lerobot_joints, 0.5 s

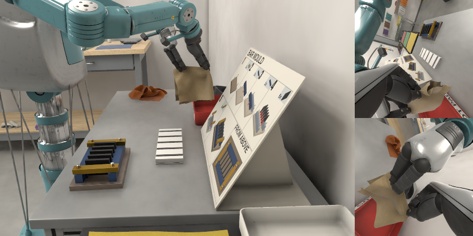R joints 66 33 -61 79 82 -54 -67, 602 -129 193, 47 0 -88, 0 100 0, 0, tips 15 39 125, 22 50 126, 5 47 123. L joints 67 2 -71 78 49 -56 -29, 521 -129 191, 47 1 -88, 0 100 1, 0, tips 15 -39 125, 21 -51 125, 6 -50 126. Torso joints 371. Base. Camera 501 -1175 383, 0 94 -34, 100 -1 -3
{"right_j1.pos": 65.8, "right_j2.pos": 33.2, "right_j3.pos": -61.3, "right_j4.pos": 78.7, "right_j5.pos": 81.8, "right_j6.pos": -54.0, "right_j7.pos": -66.6, "right_grip.pos": 0, "right_thumb_x.pos": 15.4, "right_thumb_y.pos": 39.4, "right_thumb_z.pos": 124.5, "right_index_x.pos": 21.7, "right_index_y.pos": 50.1, "right_index_z.pos": 125.6, "right_middle_x.pos": 4.9, "right_middle_y.pos": 47.1, "right_middle_z.pos": 123.1, "left_j1.pos": 66.7, "left_j2.pos": 1.9, "left_j3.pos": -71.0, "left_j4.pos": 78.3, "left_j5.pos": 49.3, "left_j6.pos": -56.0, "left_j7.pos": -28.6, "left_grip.pos": 0, "left_thumb_x.pos": 15.1, "left_thumb_y.pos": -38.6, "left_thumb_z.pos": 124.8, "left_index_x.pos": 21.2, "left_index_y.pos": -50.8, "left_index_z.pos": 125.3, "left_middle_x.pos": 5.6, "left_middle_y.pos": -49.9, "left_middle_z.pos": 125.7, "t1.pos": 371.5, "forward.pos": 0.0, "left.pos": 0.0, "turn_left.pos": 0.0}

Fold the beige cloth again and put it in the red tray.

{"right_j1.pos": 65.7, "right_j2.pos": 33.1, "right_j3.pos": -61.2, "right_j4.pos": 78.1, "right_j5.pos": 82.0, "right_j6.pos": -54.0, "right_j7.pos": -67.1, "right_grip.pos": 0, "right_thumb_x.pos": 19.7, "right_thumb_y.pos": 72.0, "right_thumb_z.pos": 108.2, "right_index_x.pos": 18.1, "right_index_y.pos": 26.6, "right_index_z.pos": 114.4, "right_middle_x.pos": 5.0, "right_middle_y.pos": 40.7, "right_middle_z.pos": 119.4, "left_j1.pos": 66.7, "left_j2.pos": 1.8, "left_j3.pos": -71.1, "left_j4.pos": 78.0, "left_j5.pos": 49.3, "left_j6.pos": -55.9, "left_j7.pos": -28.6, "left_grip.pos": 0, "left_thumb_x.pos": 18.9, "left_thumb_y.pos": -72.7, "left_thumb_z.pos": 107.2, "left_index_x.pos": 18.6, "left_index_y.pos": -30.8, "left_index_z.pos": 114.4, "left_middle_x.pos": 5.5, "left_middle_y.pos": -37.5, "left_middle_z.pos": 119.0, "t1.pos": 371.5, "forward.pos": 2.2, "left.pos": -1.1, "turn_left.pos": 0.0}
